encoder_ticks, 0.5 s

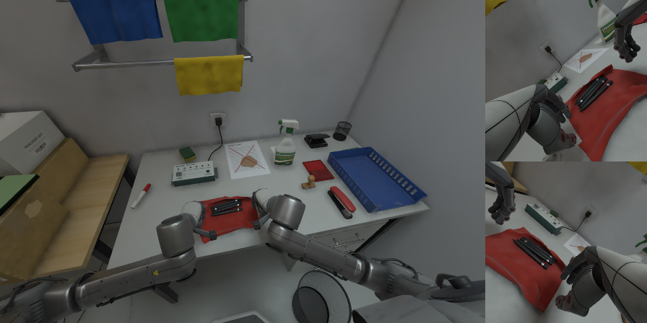R joints 10 34 -47 131 -3 -82 51, 489 -153 798, 11 2 -99, 98 14 11, 30, tips 15 27 134, 25 74 135, 7 74 135, -11 74 132. L joints 30 36 -72 129 -3 -89 77, 485 71 798, 11 -1 -99, -98 14 -11, 29, tips 15 -28 134, 25 -74 135, 7 -73 135, -11 -75 132. Torso joints 708. Base. Head -11 43. Camera 135 -17 1412, 72 -15 -68, -20 -98 0
2159,2436,1519,3544,2018,1116,2634,30,15,27,134,25,74,135,7,74,135,-11,74,132,2388,2461,1234,3514,2009,1034,2922,29,15,-28,134,25,-74,135,7,-73,135,-11,-75,132,708,0,0,2048,1918,2537

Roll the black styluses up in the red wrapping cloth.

2252,2429,1561,3479,2116,1105,2614,30,15,27,134,25,74,135,7,74,135,-11,74,131,2456,2469,1297,3451,2125,1077,2888,30,14,-28,134,25,-74,135,7,-74,135,-11,-75,132,708,0,0,2048,1917,2536
